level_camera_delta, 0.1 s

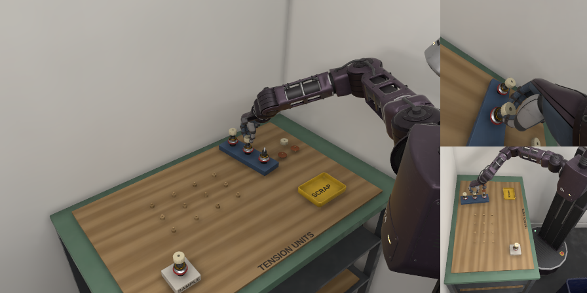R 78 744 1089, 1 100 0, -41 0 91, 18, tips 13 24 105, 20 55 106, 6 53 105, -8 36 47, -18 35 43. Base. Camera 837, -1 58 81, 100 2 0

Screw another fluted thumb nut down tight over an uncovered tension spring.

R500501500500524501485t502515496i499490497m500494498r500500500l500500500 B500500500
